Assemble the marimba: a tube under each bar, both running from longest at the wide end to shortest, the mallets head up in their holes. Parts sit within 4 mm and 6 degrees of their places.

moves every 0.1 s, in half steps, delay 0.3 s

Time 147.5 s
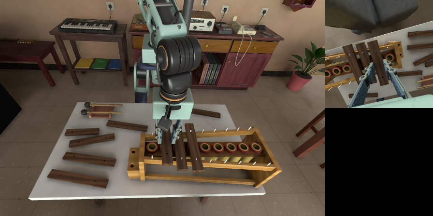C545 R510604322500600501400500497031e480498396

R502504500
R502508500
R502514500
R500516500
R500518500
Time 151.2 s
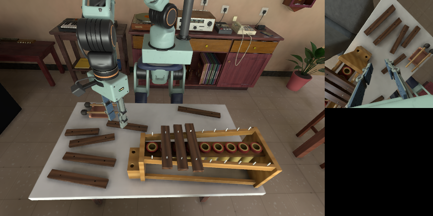C545 R465605341500600500419500559045e466487415

R421538534500536502500
R421540536500538502500
R423542533500538502500
R425544533500536500500e464526503
R427548533500538500500e462530504
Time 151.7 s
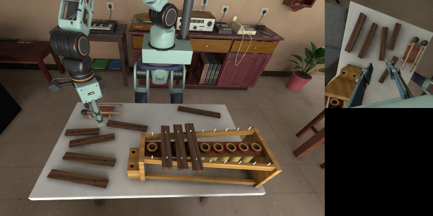C545 R443615350500600501445499583045e459490417

R427552533500538502500e466532499
R434558528500534502500
R440562526500528502500
R452562523500520502500
R469554513500510502500
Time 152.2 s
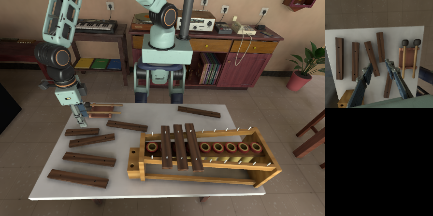C545 R422628359500600501478499597045e449497418

R484540506498504502500
R494526503
R500512502500500500500
hold
R500500498
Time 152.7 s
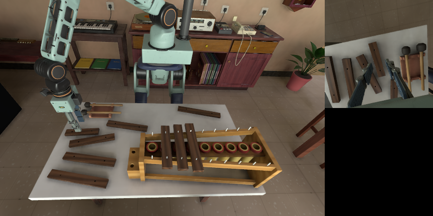C545 R413642363500600501491499600045e443508415

hold
R500500500
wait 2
R500508496
R499518492498500500500
R499528492
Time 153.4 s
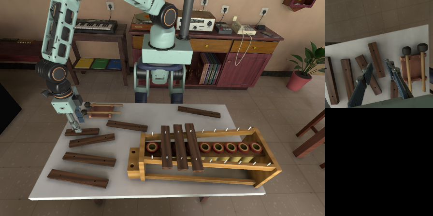C545 R413643363500600501491499600045e442509414

R500534496
R500532498
R500522500498500500478
R498510500
R498504500
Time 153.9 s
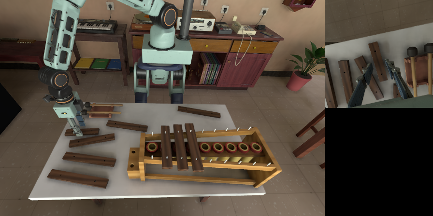C545 R413650362500600500491500600045e441513412

hold
R500502500
hold
hold
hold
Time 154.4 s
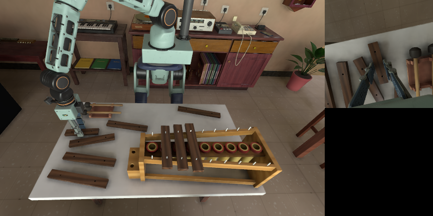C545 R413652361500600500491500600031e440515412

hold
R500490500
R500474500
R500446500e506466520
R502424500500496500500e511452527
R508408495502488500500e517446529
R515404493502478498500e521446528
R529414487502470498500e524450524
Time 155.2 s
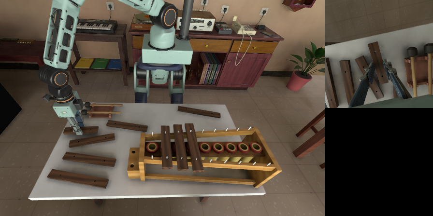C545 R413646361500600499491501600031e441511414

R542428480500466500500e526460516
R554440475500466500500
R560448472502466498500
R563454470502464498500
R567460467500464500500
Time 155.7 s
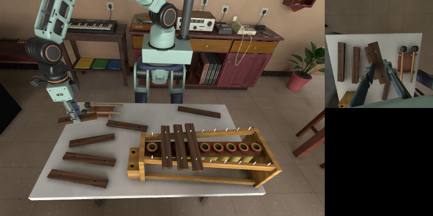C545 R419622359499600500469500595031e448497421

R569464467500464500500
R571466465500464500500
R571468465500464498500
R573470467500464498500
R571474467502466500500e517498488
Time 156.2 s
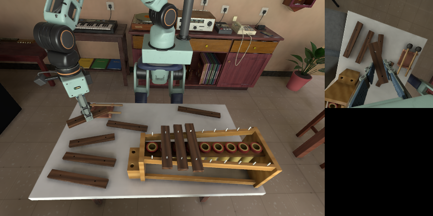C545 R437610351500600500439500580031e456490420

R573476465502466500500
R573476465500464498500
R573478465500464498500
R575480465500464500500
R577480463500464500500
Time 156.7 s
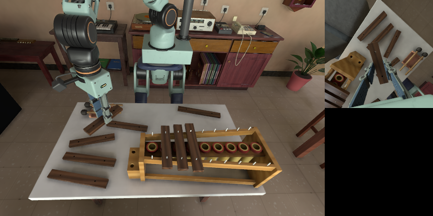C545 R456602342500600501417499555031e462488417

R575482465500466500500
R575486465500466498500
R577492465500466498500e517516468
R577496463498468500500e519520466
R573508465498474500500
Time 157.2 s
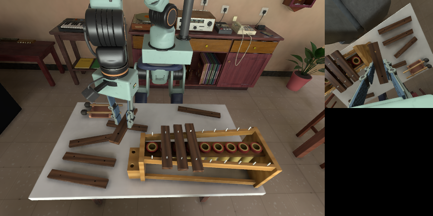C545 R477597332500600501403499524031e468489411

R562520472500484500500
R538534482500492500500
R517540492
R504532498498498498500
R500520500
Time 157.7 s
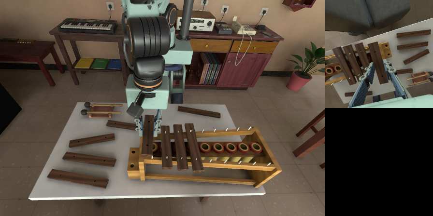C545 R495597324500600501400500499031e474495401

R498510500
hold
hold
hold
R498502500
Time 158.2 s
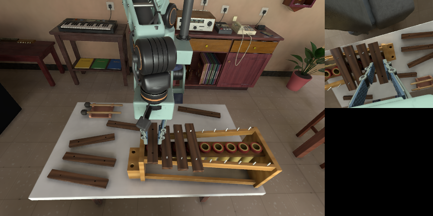C545 R499605322500600500400500497031e475498398

R498508500
R498512500
R500516498
R500516500
R500516500
R500514500
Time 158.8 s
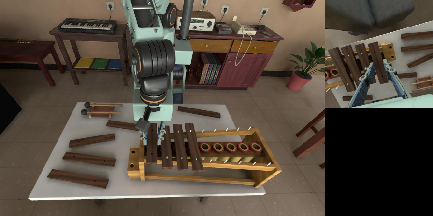C545 R498606322500600500400500497031e475499398

R500512500
R500506500
hold
hold
R500500500500500500500
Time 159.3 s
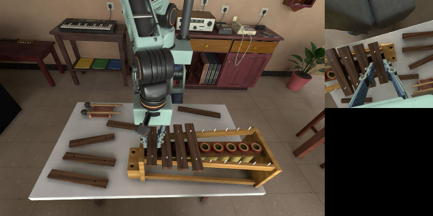C545 R498610322500600500400500497031e474500397

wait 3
R500500500500500500510
R500500500500500500505
hold
hold
R500496500
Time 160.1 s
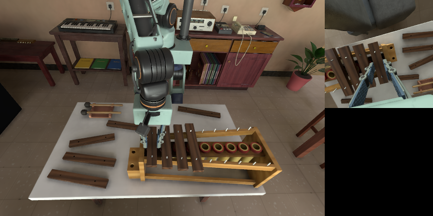C545 R498610322500600499400500497033e474500397

R498486500502500502500
R498470500502502502516
R496448500500504500500
R484438506500506500500
R463448516500512500500
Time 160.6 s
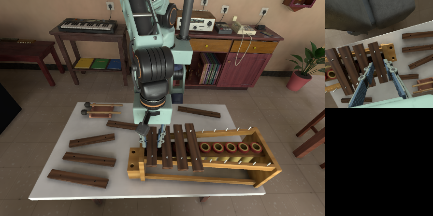C545 R498609322500600500400500497036e475500397

R446472523500522500500
R434492528500530500500
R429508531502534500500e472490527
R427520531502538500500e470496521
R428528529500538500500
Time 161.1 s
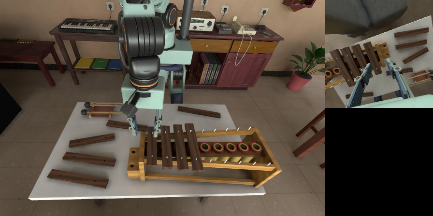C545 R493597324500600500400500504052e473492404

R430530529500536500500
R433532531500536500500
R434534528500536502500
R432534529500536502500
R434536528500536500500
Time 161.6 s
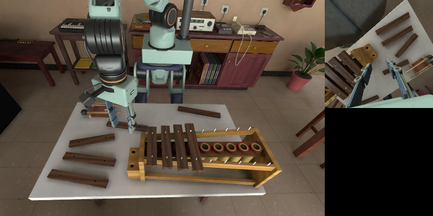C545 R472602333500600500408500540052e467490410

R434540528500538500500
R436540526500538502500
R438542526500536502500e474516502
R440544528500536500500e472520503
R440550526500536500500e476524498
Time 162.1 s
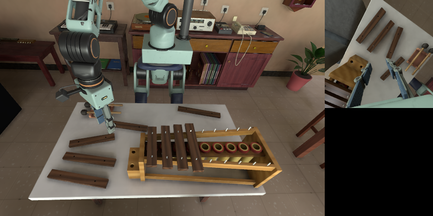C545 R455611340500600501425500566052e461492412

R446552523500536502500e477526494
R450556521500536502500
R454562520500532502500
R464564518500526500500
R475562510498518500500
